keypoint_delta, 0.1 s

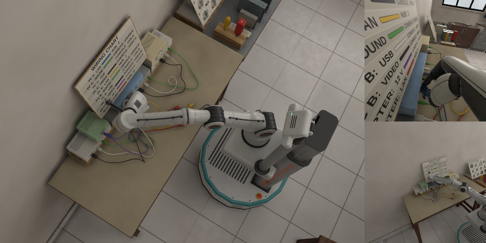R -179 1836 746, -34 90 29, 65 0 76, 0, tips 11 58 174, 22 84 179, 9 64 89, -14 61 79, -31 59 72. Base. Camera 1973, 5 94 33, 100 -6 0

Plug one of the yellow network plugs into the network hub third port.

R497502503498500496503500503t500499500i500502500m500500500r499500500l501499501 B500500500
